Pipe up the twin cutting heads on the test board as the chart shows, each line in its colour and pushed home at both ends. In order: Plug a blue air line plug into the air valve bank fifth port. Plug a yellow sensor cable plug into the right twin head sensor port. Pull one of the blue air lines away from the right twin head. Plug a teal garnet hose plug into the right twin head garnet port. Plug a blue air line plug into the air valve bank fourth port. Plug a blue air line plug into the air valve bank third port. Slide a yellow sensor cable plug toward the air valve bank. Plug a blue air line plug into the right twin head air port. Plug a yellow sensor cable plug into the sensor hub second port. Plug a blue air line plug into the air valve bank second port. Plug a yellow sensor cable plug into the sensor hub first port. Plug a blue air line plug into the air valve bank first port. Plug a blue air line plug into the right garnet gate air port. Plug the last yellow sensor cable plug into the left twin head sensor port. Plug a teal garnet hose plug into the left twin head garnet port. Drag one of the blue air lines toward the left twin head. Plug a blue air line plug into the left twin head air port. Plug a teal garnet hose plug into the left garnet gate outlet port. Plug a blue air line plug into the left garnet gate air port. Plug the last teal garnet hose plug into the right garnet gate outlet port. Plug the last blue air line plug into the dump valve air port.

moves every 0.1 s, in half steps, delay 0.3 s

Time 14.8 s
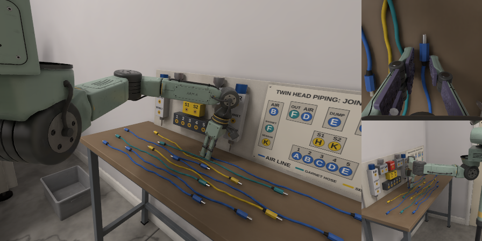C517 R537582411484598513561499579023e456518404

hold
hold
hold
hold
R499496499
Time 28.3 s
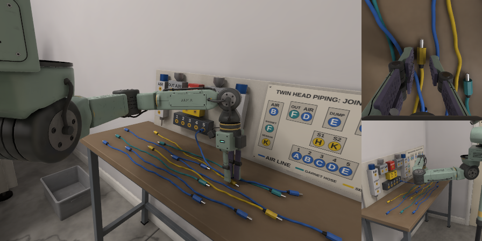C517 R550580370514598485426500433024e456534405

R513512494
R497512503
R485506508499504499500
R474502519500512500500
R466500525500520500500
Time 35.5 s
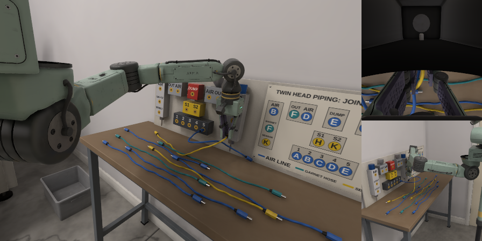C517 R553558408514598516577500436013e455511403

R504500504503500497500
R499500499501500499500
R497500497
R497500497500500500500
hold
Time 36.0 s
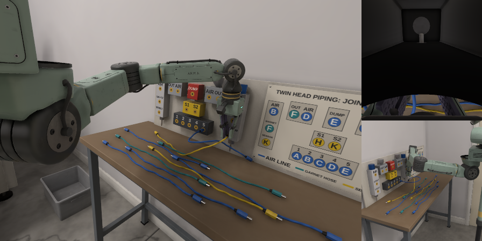C517 R553558408513598516577500436013e456511403

hold
hold
hold
R500500500500500500500
hold
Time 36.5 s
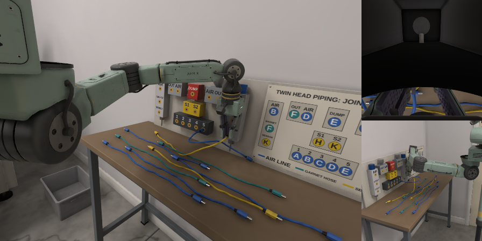C517 R553558408514598516577500436013e455512403

hold
hold
R499500499500500500510
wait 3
R499494499
R495484494499500501500
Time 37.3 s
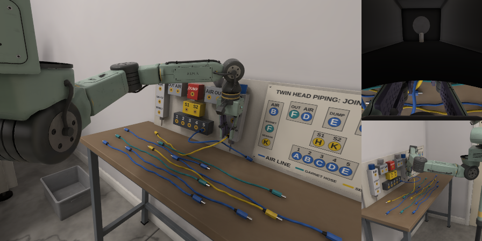C517 R553558408514598516577500436023e455512403

R485472481
R472464463500496500500
R468466450501486499500
R484482450503464497500e495472494
R505498452503446494532e520470490
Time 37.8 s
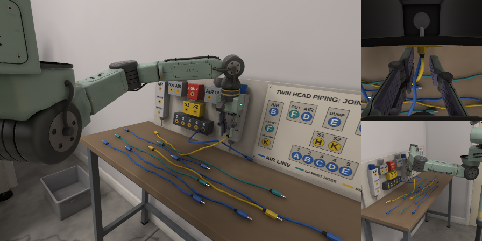C517 R551554405513598516577500436024e455510403

R524508462505438493500
R532510473507436493500
R535512482507436496500
R535512485507436496500e568484479
R533512486509436498500e569486475
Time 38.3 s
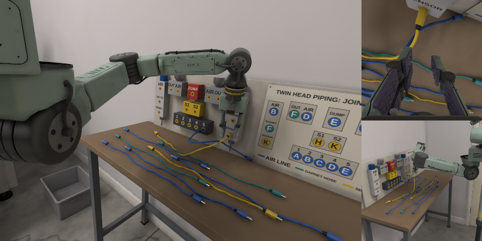C517 R551552394510597524595498470032e456504401

R535512487510434496500e572490472
R533514489510436499500e572498469
R534514490510436499500e575502467
R536516492508438500500e575508464
R537520499510438502500
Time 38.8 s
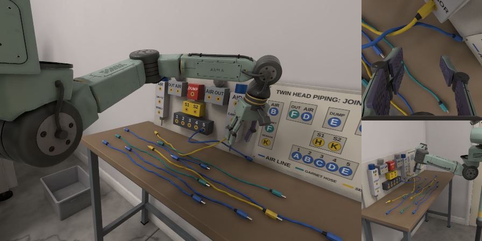C517 R559555391496594533596495527056e473501396

R536526510510436502500
R531530523510444502500e563512459
R522532542507458502500e544506468
R513528553504476502500e525510483
R505524550e509516498
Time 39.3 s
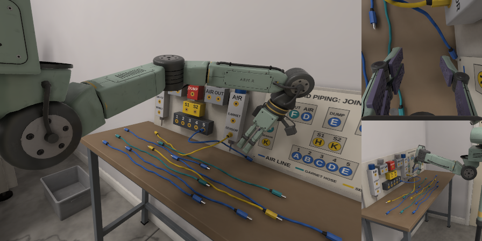C517 R569560391475591532567493574056e493504386

R504518534e501512501
R502508517
hold
hold
R497512506
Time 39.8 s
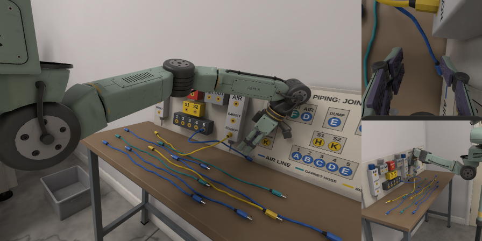C517 R571566401469590530555492583056e500508382

R494526511
R489538515
R488542516
R488540516
R488536514
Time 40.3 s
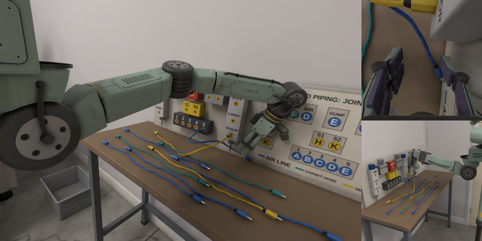C517 R570571403469590530556492583056e499510384

R491526508
R494518505e493498504
Re496496501
hold
R500500500
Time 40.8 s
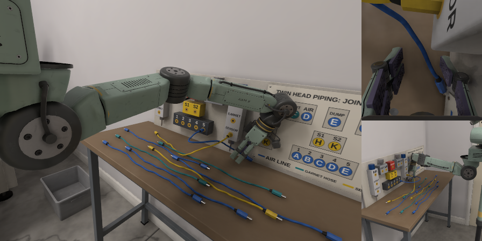C517 R568578406469590530556492583056e497513386

R499500501500500500460
R500500500500500500460
R500500500500500500460
R500500500500500500460
R500500500500500500460
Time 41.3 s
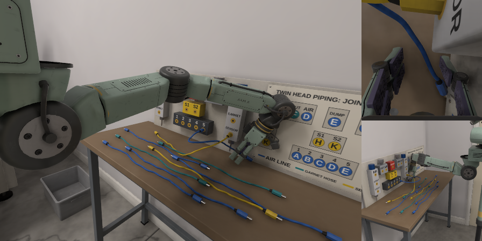C517 R567579406469590530556491583052e496513386

hold
hold
hold
hold
hold
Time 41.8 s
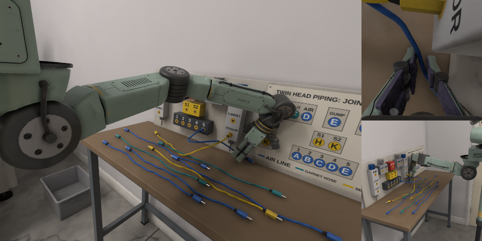C517 R567579406469590530556491583006e496513386

hold
hold
hold
hold
R498498491
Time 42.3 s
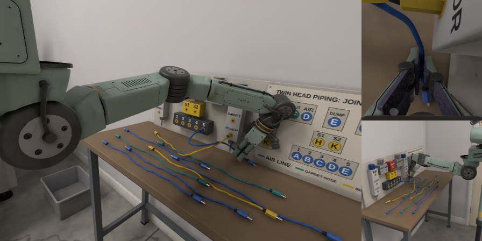C517 R567579406469590530556491583004e496513386

R497496481
R495492464
R495490447
R506488435499500499500
R520490427497500497500e519492483
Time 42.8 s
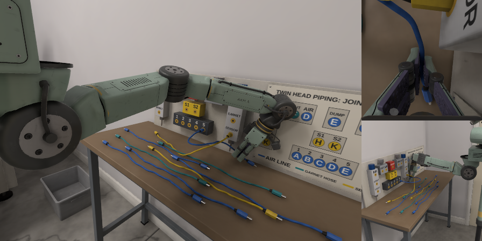C517 R567578402469590530556491583004e496512387

R537494428490502492500e521496481
R547496430482504486500e518504487
R553496436477504480500e509510495
R555500439474506478500e509516498
R559504441474506478500e512518495
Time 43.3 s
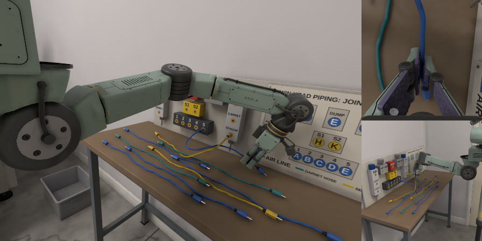C517 R572576387473593527556492582004e498511384

R559508443477506480500
R553518454482504484500
R544526468489502488500
R529528482
R516522491
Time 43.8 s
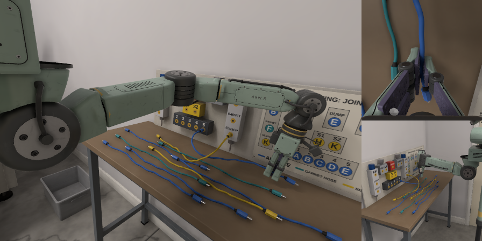C517 R586577371491599508559499580004e502515382

R506514495
hold
hold
hold
hold
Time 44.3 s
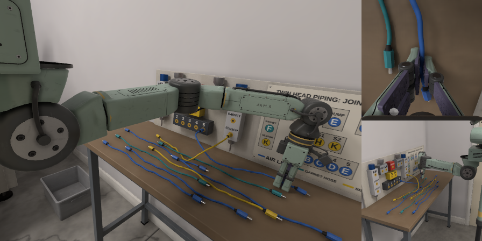C517 R591582368494600504560500580004e506520380

R500498500
hold
R500498500
hold
hold
R500500500500500500519
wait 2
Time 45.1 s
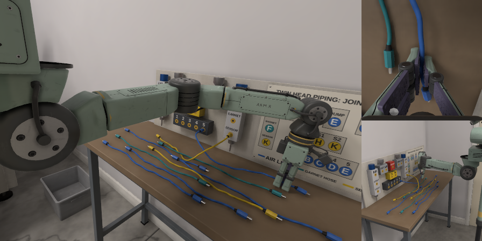C517 R591582368495600504560500580004e505520380

hold
hold
hold
R500492500
R500478500
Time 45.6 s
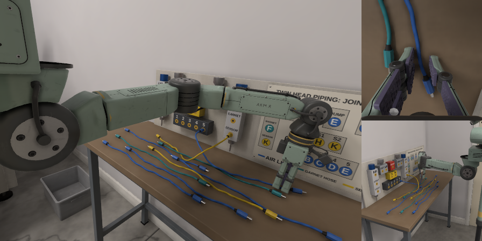C517 R591582368495600504560500580023e505520380

R497456497
R492434491e493460498
R477420478500502500500
R452418460500506500500
R423432462500510500500
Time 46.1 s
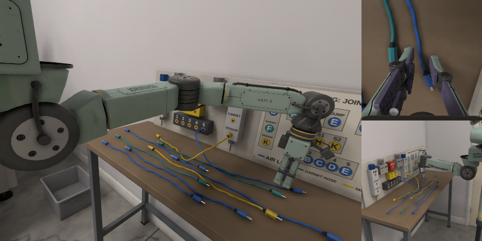C517 R591574367495600504560500580023e505515380

R399448487499514501500e418464553
R386464517499512501500e401470560
R388478540e395482557
R390486554499500501500e391490553
R391492564497494503500e387496546
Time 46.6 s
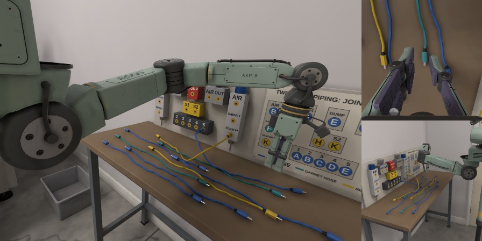C517 R574559361496600505566499575023e494506386

R396494570497492503500e391500537
R399498573499492501500e390504530
R399498576499494501500e387506524
R400500577e390508516
R401502579e392510509
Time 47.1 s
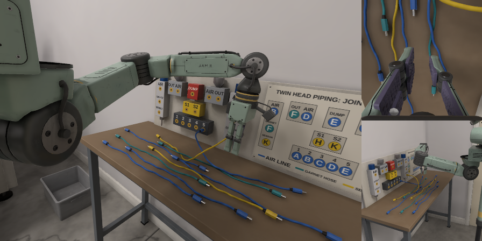C517 R547556376496600504564499577023e466504399

R404502579e397514502
R404504579500502500500e400516497
R406504580e403516491
R408506581e413516487
R410510585e417516483
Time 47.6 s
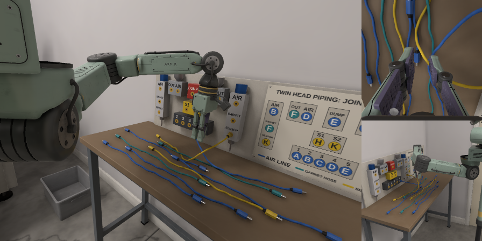C517 R521556396496600503563500578023e437506403

R414514587499502501500e427518482
R418522591e436522483
R431536582
R447550567
R470552541
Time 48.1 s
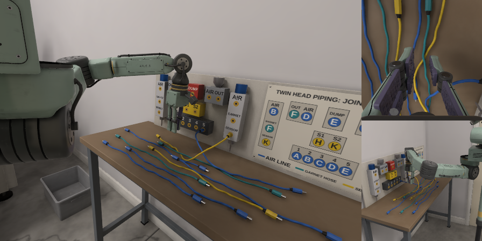C517 R496559419497600503564500577023e411512399

R486546521
R497530506
R500516500
hold
hold
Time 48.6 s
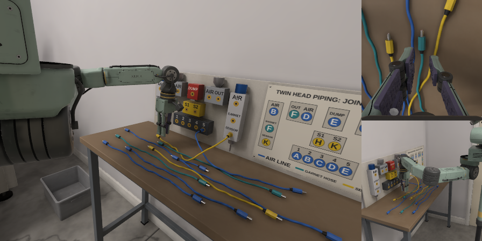C517 R489570429496600502564501577023e406519398

hold
R500516500493500504500
R499534501484500509500e528510513
R498546504478500512500e536514516
R498542504480500510500
R500536503485500508500
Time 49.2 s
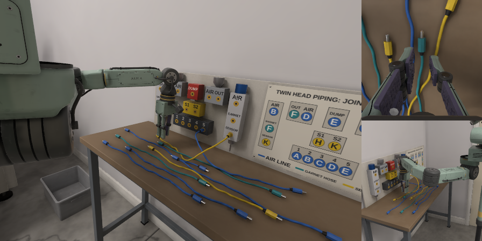C517 R489571429495600501564502577023e407520398

R499524501
R503514503
R507506507
R511502512
R509500513503500500500
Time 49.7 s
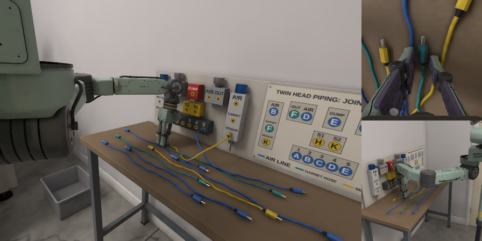C517 R488581430488598487563518575023e413524401

R508500506511502501500
R506500497520504501500
R503500492523506501500
R502500493524506503500
R502502493524506503500
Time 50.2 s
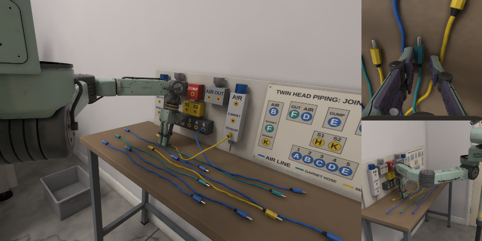C517 R490582433487599490563516576023e415524402

R502502493521506502500e490482495
R500502494514504501500
hold
R500504500
hold
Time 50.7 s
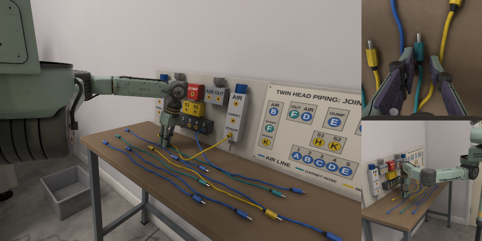C517 R491582430485598513568500574023e412520400

hold
R500504500500500500477
hold
hold
hold
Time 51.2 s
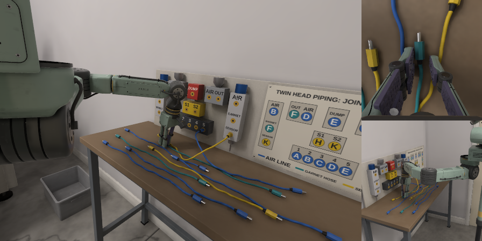C517 R491582430486598514568499574023e412520400

hold
hold
hold
hold
R500496500
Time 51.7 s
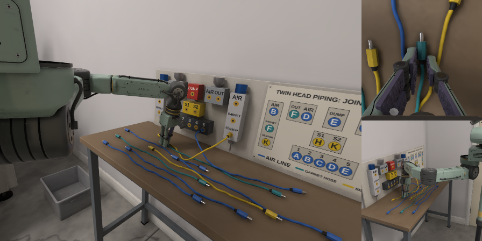C517 R491582430486598514568499573014e412520400

R500484500
R501470486
R502458460
R503456432499506501500
R506460411499516501500e490474492
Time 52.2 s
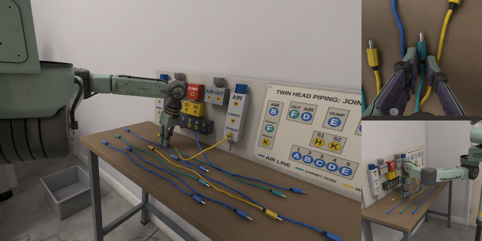C517 R491580430486598514568499574013e412519400

R513462404499530501500e497472494
R524456408501542501500e509470498
R534450418500550503500e520466501
R540448428500556503500e529442496
R544446438501560501500e530442494
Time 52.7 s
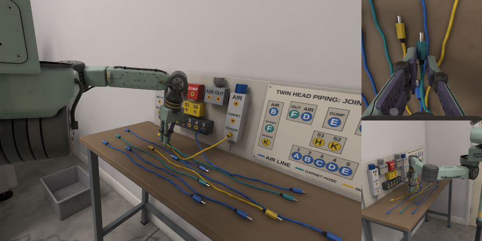C517 R493570411488598517578499563013e410512398

R548444446501562501500e531458499
R550444451501562501500
R553446457501560501500
R557448462501558499500
R565448465501560499500
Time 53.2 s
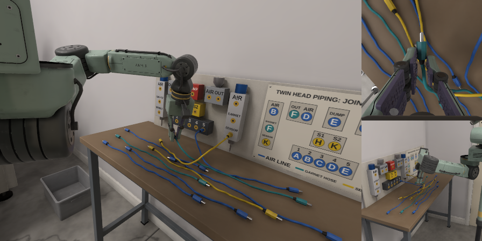C517 R504556394496597523599500517013e419501398

R575452475501560499500e555490507
R583462490504558499500
R590474507503554497500
R596486526503548497500
R591500541501536499500
